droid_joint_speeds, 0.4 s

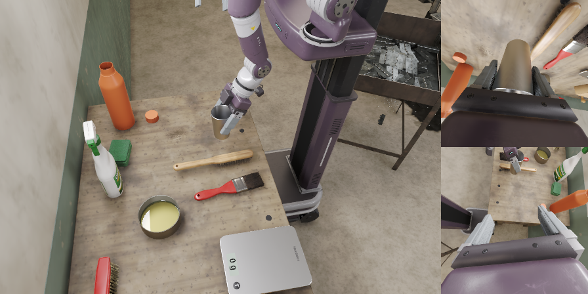R joints 12 10 20 131 69 47 -2, 338 -91 340, 11 67 -73, 93 19 31, 94. L joints 13 35 48 114 -1 -49 1, 373 259 129, 50 10 -86, -22 98 -1, 69. Torso joints 932. Camera 507 983 882, -12 -63 -76, -98 18 0

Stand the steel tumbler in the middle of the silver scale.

[0.00, 0.00, 0.00, 0.00, 0.00, 0.00, 0.00, 0.00, 0.71, 0.05, -0.13, -0.16, -0.02, 0.26, 0.01, 0.37, 0.000]
